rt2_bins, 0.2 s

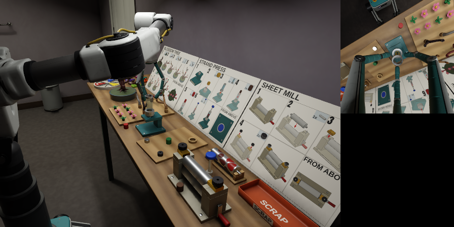R 564 15 165, 0 0 -100, 78 62 0, 48, tips 0 -31 200, 26 15 200, -26 15 200. Base. Camera 305 -928 533, 32 85 -42, 93 -36 0

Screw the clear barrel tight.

0 128 128 128 128 128 128 197 128 131 128 126 126 128 131 126 128 128 128 128
